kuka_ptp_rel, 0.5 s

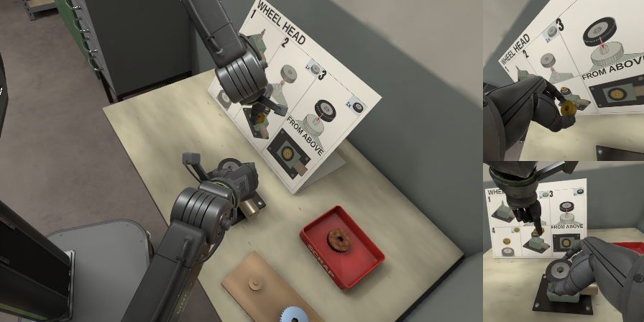R joints 31 45 -48 118 46 -46 67, 485 -53 932, -6 70 -71, 100 8 0, 32, tips 13 9 104, 12 69 105, 5 38 53, -9 35 47, -18 35 43. L joints 108 5 -129 84 81 -78 129, 574 63 954, 0 0 -100, -64 -77 0, 14, tips 13 -20 104, 13 -57 105, 6 -37 53, -8 -36 47, -18 -35 43. Torso joints 741. Base. Camera 374 -377 1458, 21 53 -82, 96 -25 9

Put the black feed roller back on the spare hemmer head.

R: PTP_REL {A1 0.46, A2 -1.36, A3 -0.34, A4 -1.66, A5 -0.14, A6 0.12, A7 -0.66}
R: GRIP(16.5)
L: PTP_REL {A1 0.02, A2 0.02, A3 0.00, A4 0.07, A5 -0.01, A6 0.00, A7 0.04}
L: GRIP(0.4)
